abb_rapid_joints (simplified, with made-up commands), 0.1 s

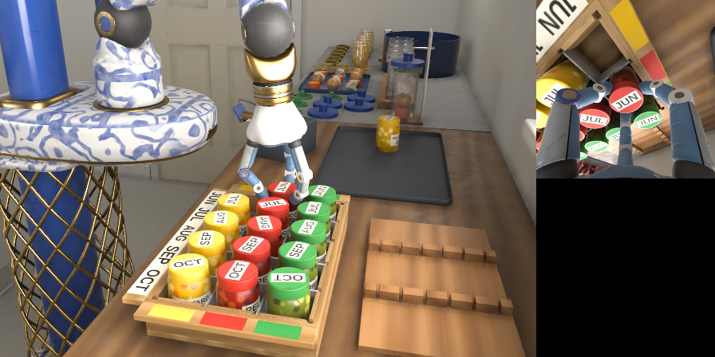R joints 12 39 -31 106 36 42 -88, 449 -256 77, 9 4 -100, 91 40 10, 42, tips 0 -29 146, 26 15 146, -25 14 146. Torso joints 581. Base. Camera 612 -1012 427, -22 89 -39, 97 24 0
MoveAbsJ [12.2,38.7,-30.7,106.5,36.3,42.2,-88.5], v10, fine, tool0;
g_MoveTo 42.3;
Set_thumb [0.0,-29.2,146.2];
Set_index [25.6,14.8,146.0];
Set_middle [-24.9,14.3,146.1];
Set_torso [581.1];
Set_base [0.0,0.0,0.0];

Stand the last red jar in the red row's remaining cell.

MoveAbsJ [12.1,38.7,-30.7,106.5,36.4,42.1,-88.5], v10, fine, tool0;
g_MoveTo 29.0;
Set_thumb [0.0,-30.2,146.2];
Set_index [24.6,14.8,146.0];
Set_middle [-23.9,14.3,146.1];
Set_base [0.0,-0.1,0.0];
